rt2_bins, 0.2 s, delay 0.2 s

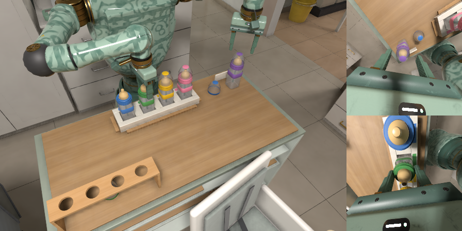R 444 -111 136, 0 -1 -100, -99 -11 0, 54. L 487 269 224, 0 -1 -100, -70 -71 0, 66. Base. Camera 1050 -308 725, -58 30 -76, 46 89 0

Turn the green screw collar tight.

0 128 127 129 128 128 128 101 128 128 128 128 128 128 101 128 128 128
